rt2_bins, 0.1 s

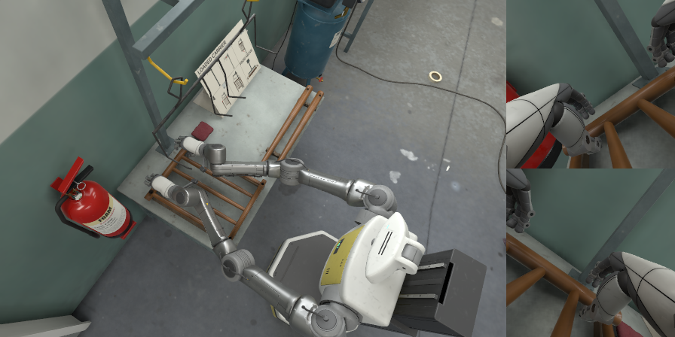R 936 -129 50, 42 2 -91, 90 3 43, 46, tips 13 20 134, 25 81 135, 7 82 135, -11 82 132. L 929 72 54, 42 1 -91, -91 -2 -42, 46, tips 13 -20 134, 25 -82 135, 6 -82 135, -11 -82 131. Base. Camera 418 316 1373, 13 -38 -92, -86 -50 9

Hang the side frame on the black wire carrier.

0 129 129 124 128 129 128 142 128 128 128 128 128 128 128 128 128 128 128 128 130 128 123 128 128 128 144 128 128 128 128 128 128 128 128 128 128 128 128 128 128 128
